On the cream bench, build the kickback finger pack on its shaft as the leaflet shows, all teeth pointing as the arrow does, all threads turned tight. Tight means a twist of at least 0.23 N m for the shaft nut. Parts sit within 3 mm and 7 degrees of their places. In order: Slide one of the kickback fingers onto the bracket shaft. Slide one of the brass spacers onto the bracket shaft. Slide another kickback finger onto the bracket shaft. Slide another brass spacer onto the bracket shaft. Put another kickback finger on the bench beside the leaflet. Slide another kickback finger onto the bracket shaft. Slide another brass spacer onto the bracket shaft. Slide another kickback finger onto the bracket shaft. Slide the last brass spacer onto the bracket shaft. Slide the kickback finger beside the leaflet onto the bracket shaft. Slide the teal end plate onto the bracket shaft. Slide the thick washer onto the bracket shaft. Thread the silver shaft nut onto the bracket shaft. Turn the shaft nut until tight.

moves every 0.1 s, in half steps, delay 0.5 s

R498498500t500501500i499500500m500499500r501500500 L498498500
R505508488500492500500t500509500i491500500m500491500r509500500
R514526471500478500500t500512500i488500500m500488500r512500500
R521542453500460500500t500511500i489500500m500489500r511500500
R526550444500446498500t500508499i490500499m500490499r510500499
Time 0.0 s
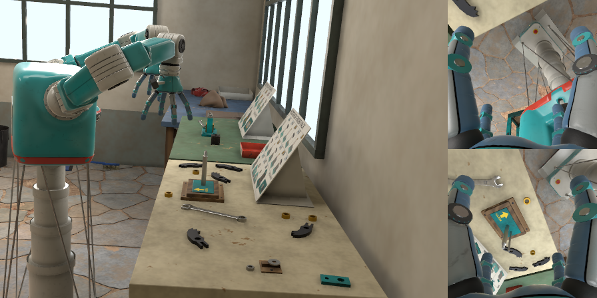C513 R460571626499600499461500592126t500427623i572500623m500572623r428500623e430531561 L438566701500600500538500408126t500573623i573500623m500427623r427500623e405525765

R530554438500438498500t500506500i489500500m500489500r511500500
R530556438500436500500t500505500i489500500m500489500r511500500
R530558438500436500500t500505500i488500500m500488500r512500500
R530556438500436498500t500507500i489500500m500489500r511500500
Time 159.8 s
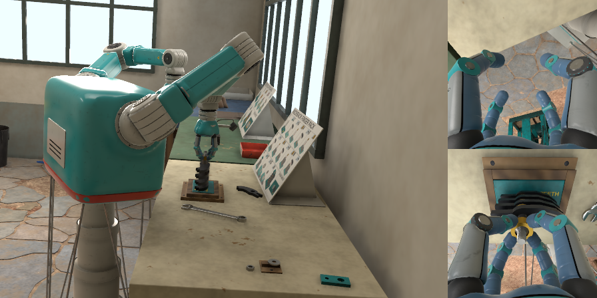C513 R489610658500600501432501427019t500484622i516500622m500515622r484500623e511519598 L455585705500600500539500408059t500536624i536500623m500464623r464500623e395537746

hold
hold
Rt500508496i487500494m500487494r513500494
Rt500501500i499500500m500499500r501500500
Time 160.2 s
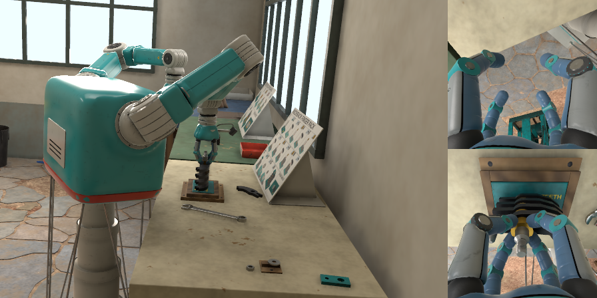C513 R489613658500600501432501427019t500484622i516500622m500515622r484500622e511520599 L455585705500600500539500408059t500536624i536500623m500464623r464500623e395537746

Rt500499500i501500500m500501500r499500500
Rt500498500i503500500m500503500r498500500
Rt500497499i503500499m500503499r497500499
Rt500492500i509500500m500509500r491500500
Rt500483501i520500500m500520500r480500500
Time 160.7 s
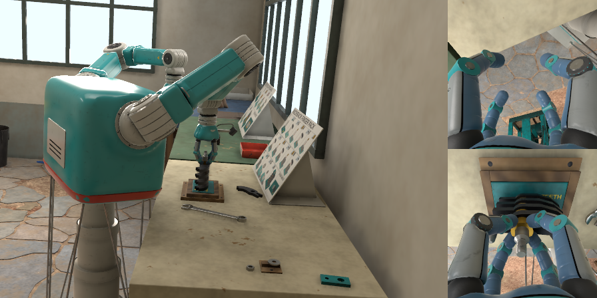C513 R489613658500600501432501427019t500483622i516500623m500516623r484500623e511520599 L455585705500600500539500408059t500536624i536500623m500464623r464500623e395537746

Rt500482501i525500500m500523501r473500500
Ri524500499m500520500r482500500
Ri511500500m500508500r493500500
Ri500500501m500501500r501500500
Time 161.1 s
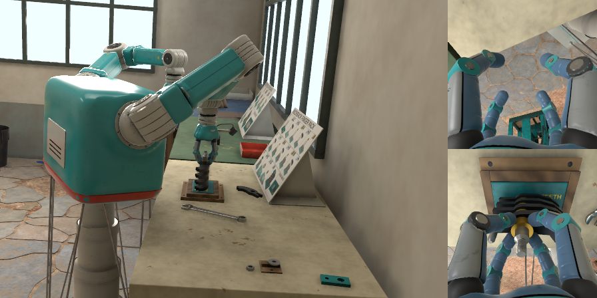C513 R489613658500600501432501427028t500479622i520500622m500520622r480500622e511520599 L455585705500600500539500408059t500536624i536500623m500464623r464500623e395537746

Ri495500501
hold
hold
hold
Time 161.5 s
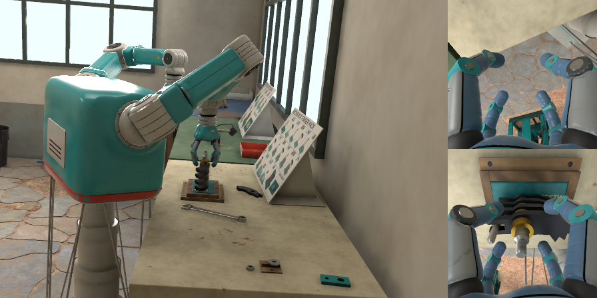C513 R489613658500600501432501427067t500461623i545500622m500542623r458500623e511520599 L455585705500600500539500408059t500536624i536500623m500464623r464500623e395537746

hold
R500488498
R498472498
R498450498
R498432498
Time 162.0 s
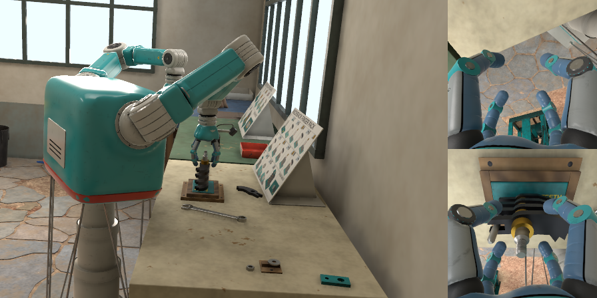C513 R489613658500600501432501427066t500461623i540500623m500540623r460500623e511520599 L455585705500600500539500408059t500536624i536500623m500464623r464500623e395537746

R512422495500490500500
R537422490500470500500
R563446490498454500500
R582486497498446500500e536528478
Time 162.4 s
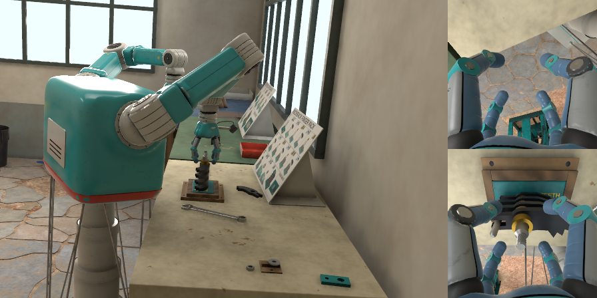C513 R489608658500600501432501427066t500461623i540500623m500540623r460500623e511518597 L456585705500600500539500408059t500536624i536500623m500464623r464500623e395537746

R585526512498442500500e534546498
R577552523498440498500
R562568532500440498500
R550576537500440498500
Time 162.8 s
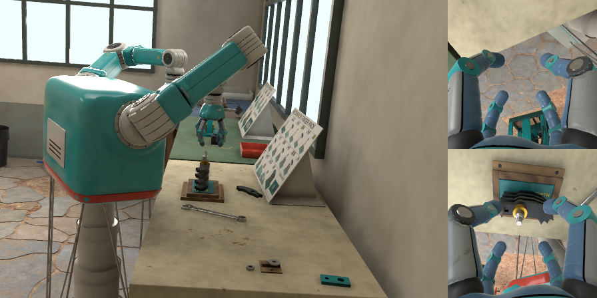C513 R497593657500600501447501415066t500461623i540500623m500540623r460500623e514515589 L455585705500600500539500408059t500536624i536500623m500464623r464500623e395537746

R540578539500442498500
R531576540500446498500
R524568536500454500500
R514554529500466500500
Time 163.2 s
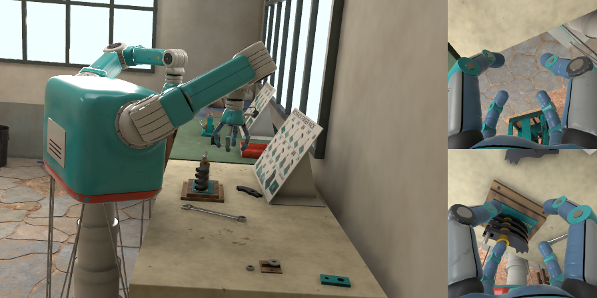C513 R513603662499600500488500401066t500461623i540500623m500540623r460500623e521527592 L456585705500600500539500408059t500536624i536500623m500464623r464500623e395537746

R509534519502480498500
R501514508502492498500
hold
R498496498500500500500
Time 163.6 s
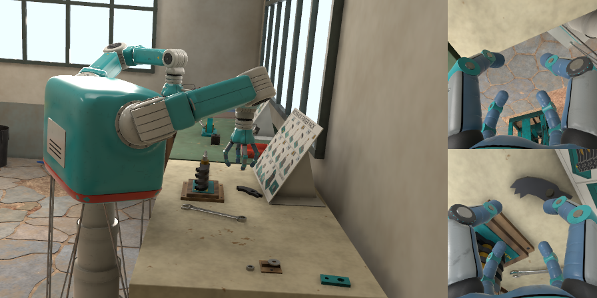C513 R520620670499600499528499404066t500461623i540500623m500540623r460500623e522543601 L456585705500600500539500408059t500536624i536500623m500464623r464500623e395537746

hold
hold
R498518502
R498538502
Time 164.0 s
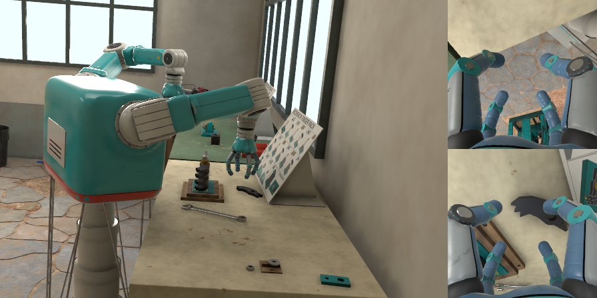C513 R521625673500600500537500407066t500461623i540500623m500540623r460500623e521548603 L455585705500600500539500408059t500536624i536500623m500464623r464500623e395537746

R498548502500498500500
R498546502
R498538498
R498526498
R498514500
